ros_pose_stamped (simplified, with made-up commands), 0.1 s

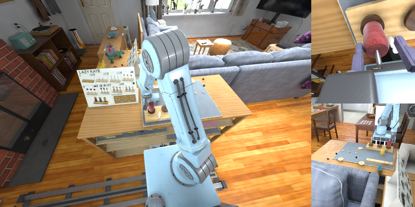R 463 147 136, 0 -1 -100, -3 -100 1, 54. Base. Head -10 52. Camera 14 172 716, 61 -11 -79, -18 -98 0
pose: {position: {x: 0.4627, y: 0.1470, z: 0.1363}, orientation: {x: 1.000, y: -0.016, z: -0.001, w: 0.003}}
gripper: {position: 0.0543}
base: {forward: 0.0000, left: 0.0000, turn_left: 0.000}
head: {pan: -0.176, tilt: 0.906}

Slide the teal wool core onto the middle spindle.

pose: {position: {x: 0.4690, y: 0.1466, z: 0.1600}, orientation: {x: 1.000, y: -0.016, z: -0.001, w: 0.002}}
